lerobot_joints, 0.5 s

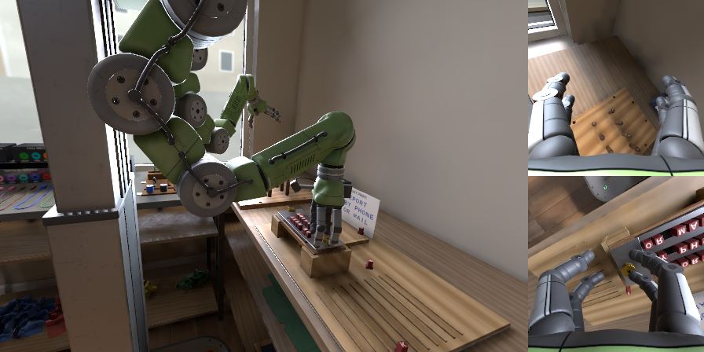R joints -6 -34 57 90 119 149 60, 379 -163 123, 0 0 -100, 41 91 0, 48, tips 19 -38 147, 18 26 146, -18 27 147, -18 -27 147. L joints 42 2 38 101 146 108 -106, 498 572 352, 59 52 -62, 78 -57 26, 126, tips 18 74 147, 18 -74 147, -18 -74 147, -18 74 147. Torso joints 761. Base. Camera 26 -619 425, 36 89 -27, 93 -36 5
{"right_j1.pos": -6.3, "right_j2.pos": -34.4, "right_j3.pos": 57.4, "right_j4.pos": 90.3, "right_j5.pos": 119.4, "right_j6.pos": 148.7, "right_j7.pos": 59.9, "right_grip.pos": 38, "right_thumb_x.pos": 18.7, "right_thumb_y.pos": -38.1, "right_thumb_z.pos": 146.8, "right_index_x.pos": 18.4, "right_index_y.pos": 25.9, "right_index_z.pos": 146.5, "right_middle_x.pos": -18.4, "right_middle_y.pos": 27.2, "right_middle_z.pos": 146.7, "right_ring_x.pos": -18.4, "right_ring_y.pos": -27.4, "right_ring_z.pos": 146.7, "left_j1.pos": 42.0, "left_j2.pos": 1.9, "left_j3.pos": 38.3, "left_j4.pos": 100.6, "left_j5.pos": 145.9, "left_j6.pos": 107.9, "left_j7.pos": -105.6, "left_grip.pos": 100, "left_thumb_x.pos": 18.4, "left_thumb_y.pos": 74.0, "left_thumb_z.pos": 146.6, "left_index_x.pos": 18.4, "left_index_y.pos": -74.1, "left_index_z.pos": 146.5, "left_middle_x.pos": -18.4, "left_middle_y.pos": -74.1, "left_middle_z.pos": 146.5, "left_ring_x.pos": -18.4, "left_ring_y.pos": 74.1, "left_ring_z.pos": 146.5, "t1.pos": 761.3, "forward.pos": 0.0, "left.pos": 0.0, "turn_left.pos": 0.0}

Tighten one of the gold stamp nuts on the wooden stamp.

{"right_j1.pos": -3.9, "right_j2.pos": -40.1, "right_j3.pos": 68.1, "right_j4.pos": 81.4, "right_j5.pos": 126.0, "right_j6.pos": 140.3, "right_j7.pos": 2.3, "right_grip.pos": 17, "right_thumb_x.pos": 18.7, "right_thumb_y.pos": -22.3, "right_thumb_z.pos": 145.8, "right_index_x.pos": 18.4, "right_index_y.pos": 17.2, "right_index_z.pos": 145.4, "right_middle_x.pos": -18.4, "right_middle_y.pos": 16.2, "right_middle_z.pos": 144.6, "right_ring_x.pos": -18.4, "right_ring_y.pos": -16.1, "right_ring_z.pos": 144.7, "left_j1.pos": 42.0, "left_j2.pos": 1.9, "left_j3.pos": 38.3, "left_j4.pos": 100.6, "left_j5.pos": 145.9, "left_j6.pos": 107.9, "left_j7.pos": -105.6, "left_grip.pos": 100, "left_thumb_x.pos": 18.4, "left_thumb_y.pos": 74.0, "left_thumb_z.pos": 146.6, "left_index_x.pos": 18.4, "left_index_y.pos": -74.1, "left_index_z.pos": 146.5, "left_middle_x.pos": -18.4, "left_middle_y.pos": -74.1, "left_middle_z.pos": 146.5, "left_ring_x.pos": -18.4, "left_ring_y.pos": 74.1, "left_ring_z.pos": 146.5, "t1.pos": 761.3, "forward.pos": 0.0, "left.pos": 0.0, "turn_left.pos": 0.0}
